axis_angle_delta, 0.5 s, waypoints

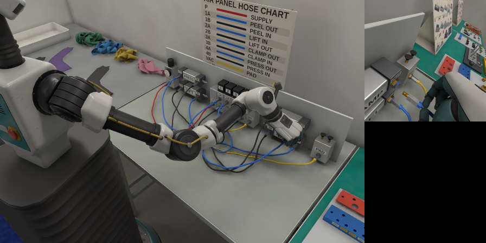R 466 -684 110, 23 -3 -97, -14 -99 0, 0, tips 17 35 107, 19 49 108, 7 45 63, -10 43 56, -22 42 51. Base. Camera -373 -759 854, 66 41 -63, 48 -87 -7

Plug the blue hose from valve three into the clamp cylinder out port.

position: 0.4 -0.1 -0.1; rotation: -0.40 -0.56 0.72 0.5; gripper: 0.0; thumb: 0.2 1.2 -0.7; index: 0.3 -1.3 -0.9; middle: 0.0 0.1 -0.2; ring: 0.0 0.0 0.0; little: 0.0 0.0 -0.1
base: 0.0 0.0 0.0
